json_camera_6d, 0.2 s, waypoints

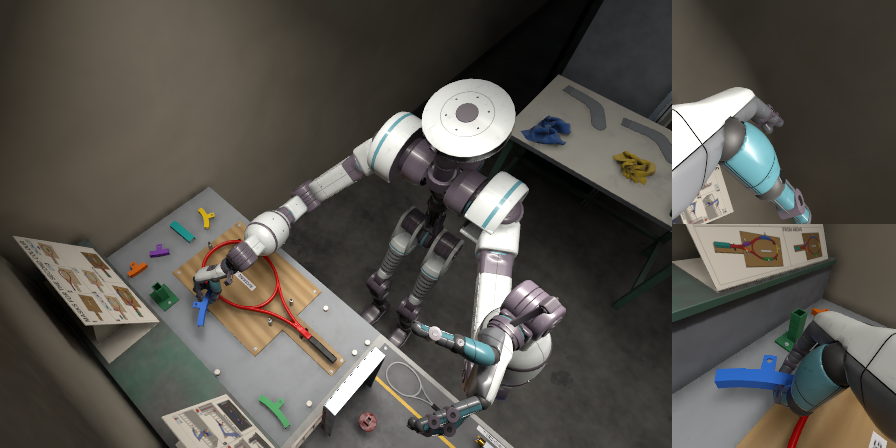R -480 276 1593, -18 83 53, -95 -28 12, 4, tips 21 41 152, 24 76 155, 9 55 79. L 136 241 680, -98 -9 -18, 4 -96 28, 119, tips 21 14 152, 30 -130 154, 6 -130 154. Base. Camera 1596, 5 -56 -83
{"right": {"position": [-0.480, 0.276, 1.593], "rotation": [-0.242, 0.484, -0.841, -0.954, -0.276, 0.115], "gripper": 0.004, "thumb": [0.021, 0.041, 0.152], "index": [0.024, 0.076, 0.155], "middle": [0.009, 0.055, 0.079]}, "left": {"position": [0.136, 0.241, 0.680], "rotation": [0.202, -0.266, -0.943, 0.037, -0.960, 0.278], "gripper": 0.119, "thumb": [0.021, 0.014, 0.152], "index": [0.030, -0.130, 0.154], "middle": [0.006, -0.130, 0.154]}, "base": [0.000, 0.000, 0.000]}

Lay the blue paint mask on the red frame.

{"right": {"position": [-0.486, 0.253, 1.605], "rotation": [-0.010, 0.513, -0.858, -0.998, -0.060, -0.024], "gripper": 0.000, "thumb": [0.023, 0.052, 0.149], "index": [0.025, 0.065, 0.151], "middle": [0.009, 0.055, 0.080]}, "left": {"position": [0.136, 0.240, 0.680], "rotation": [0.201, -0.266, -0.943, 0.035, -0.960, 0.278], "gripper": 0.119, "thumb": [0.021, 0.013, 0.152], "index": [0.030, -0.130, 0.154], "middle": [0.006, -0.130, 0.154]}, "base": [0.000, 0.000, 0.000]}
